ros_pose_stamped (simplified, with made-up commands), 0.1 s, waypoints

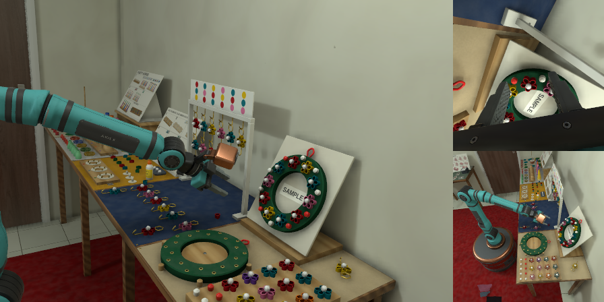R 748 -167 160, 83 -14 -55, 50 62 60, 56. Base. Camera 91 -1139 601, 54 80 -26, 84 -54 6
pose: {position: {x: 0.7480, y: -0.1672, z: 0.1598}, orientation: {x: 0.408, y: 0.779, z: 0.146, w: 0.453}}
gripper: {position: 0.0558}
base: {forward: 0.0000, left: 0.0000, turn_left: 0.000}

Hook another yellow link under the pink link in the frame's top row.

pose: {position: {x: 0.7522, y: -0.3355, z: 0.1407}, orientation: {x: 0.586, y: 0.717, z: 0.145, w: 0.349}}
base: {forward: 0.0010, left: -0.0001, turn_left: 0.000}
